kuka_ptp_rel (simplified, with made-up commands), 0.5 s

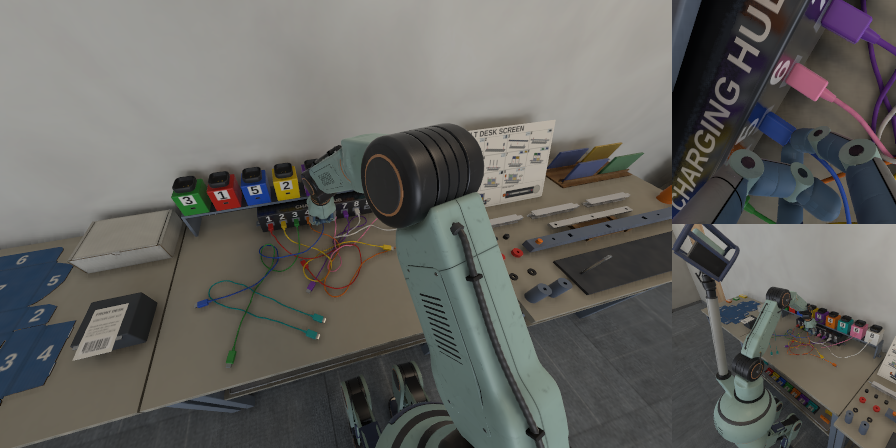R joints -13 32 87 -18 31 -154, 606 111 56, 34 -4 -94, -94 0 -34, 21, tips 0 28 102, 6 11 146, -7 12 146. Torso joints 146. Base. Camera 57 192 644, 64 -16 -75, -24 -97 0

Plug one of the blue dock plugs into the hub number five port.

PTP_REL {A1 -0.27, A2 -1.51, A3 3.27, A4 -1.33, A5 -1.67, A6 1.68}
GRIP(0.0)
SET_index({index_x -0.9, index_y 2.7, index_z -0.1})
SET_middle({middle_x 0.6, middle_y 3.1, middle_z 0.1})
SET_base({forward 0.3, left -0.1, turn_left -0.01})
